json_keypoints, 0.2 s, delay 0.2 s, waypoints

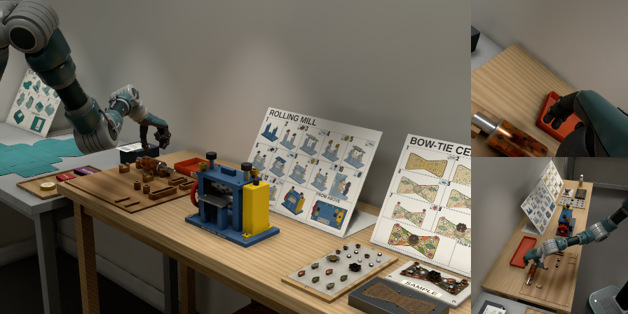R 645 -274 95, 5 -4 -100, 80 -60 6, 48, tips 15 15 124, 24 78 125, 6 78 125, -10 40 66, -21 39 59. Base. Camera -1207 -813 648, 95 13 -29, 14 -99 0
{"arm": {"points": [639.2, -269.4, 214.7, 618.0, -254.0, 92.7, 672.3, -294.8, 97.2], "thumb": [15.2, 15.3, 124.3], "index": [23.6, 78.4, 125.3], "middle": [6.1, 78.3, 125.1], "ring": [-9.7, 40.1, 66.4], "little": [-20.9, 39.5, 59.3]}, "base": [0.0, 0.0, 0.000]}

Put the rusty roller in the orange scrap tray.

{"arm": {"points": [645.8, -263.1, 190.1, 625.4, -247.5, 68.1, 679.3, -287.9, 72.6], "thumb": [15.4, 16.8, 123.9], "index": [23.5, 78.5, 125.1], "middle": [6.1, 78.6, 125.0], "ring": [-9.7, 40.2, 66.5], "little": [-21.4, 39.4, 59.0]}, "base": [-0.5, 0.4, -0.001]}
